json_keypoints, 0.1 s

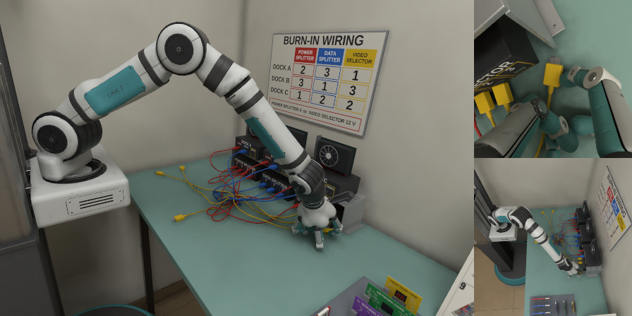R 648 -360 814, 51 5 -86, -86 -7 -51, 39, tips 0 28 99, 25 -8 146, 16 22 108, -16 22 108, -25 -8 147. Base. Camera 16 -758 1305, 56 75 -36, 81 -58 6
{"arm": {"points": [587.1, -365.0, 916.7, 673.6, -357.4, 828.8, 623.2, -361.7, 798.6], "thumb": [0.0, 28.3, 99.5], "index": [25.4, -7.9, 146.3], "middle": [15.8, 22.1, 108.2], "ring": [-15.6, 21.8, 108.0], "little": [-24.9, -7.8, 146.6]}, "base": [0.0, 0.0, 0.000]}

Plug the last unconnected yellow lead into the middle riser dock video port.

{"arm": {"points": [587.7, -365.3, 917.3, 674.6, -358.7, 829.8, 624.8, -362.3, 799.5], "thumb": [0.0, 27.8, 99.8], "index": [25.6, -7.8, 146.3], "middle": [15.7, 22.1, 108.2], "ring": [-16.0, 21.6, 108.2], "little": [-25.1, -7.8, 146.5]}, "base": [-0.1, -0.1, 0.000]}
